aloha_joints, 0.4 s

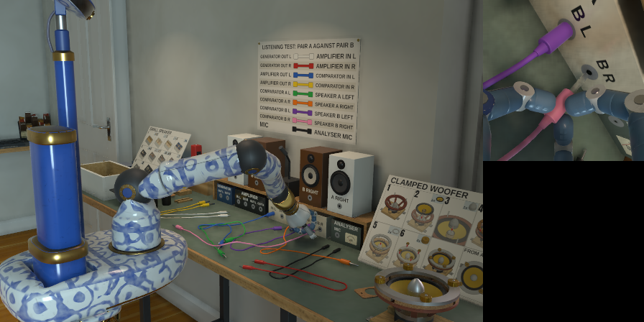R joints -131 -70 -123 98 -127 31 140, 711 -89 30, 70 0 -72, 35 -87 35, 12, tips 0 -16 132, 9 5 131, -13 8 132. Torso joints 524. Base. Camera -591 -1249 642, 63 75 -20, 77 -64 0
[-2.278, -1.229, -2.144, 1.704, -2.215, 0.534, 2.439, 0.09, 0.000, -0.016, 0.132, 0.009, 0.005, 0.131, -0.013, 0.008, 0.132, 0.524, 0.000, 0.000, 0.000]

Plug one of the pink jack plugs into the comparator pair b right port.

[-2.262, -1.252, -2.119, 1.719, -2.289, 0.571, 2.491, 0.07, 0.000, -0.015, 0.131, 0.009, 0.005, 0.130, -0.011, 0.005, 0.130, 0.524, 0.000, 0.000, 0.000]
